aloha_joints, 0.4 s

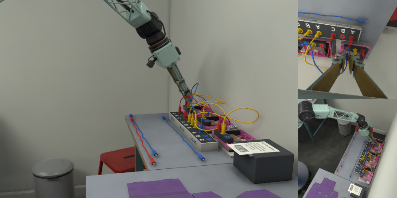R joints -38 53 68 -30 38 59, 963 604 114, 50 0 -86, 0 100 0, 10. Torso joints 36. Base. Camera 550 -660 385, 19 96 -21, 98 -19 0
[-0.669, 0.933, 1.190, -0.529, 0.660, 1.030, 0.06, 0.036, 0.000, 0.000, 0.000]

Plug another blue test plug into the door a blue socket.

[-0.668, 0.949, 1.194, -0.545, 0.647, 1.055, 0.00, 0.036, 0.000, 0.000, 0.000]
